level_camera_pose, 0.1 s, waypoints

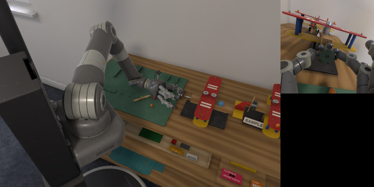R 200 786 855, 87 -2 -49, -48 -24 -84, 46, tips 0 -38 176, 30 94 176, 0 31 178, -30 94 176. Base. Camera 1636, -1 67 74, 100 2 0
R550696464587498451452476416046t500500500i500500500m500500500r500500500 B500500500

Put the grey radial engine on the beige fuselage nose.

R555696461587499450451476416031t500512497m500483496
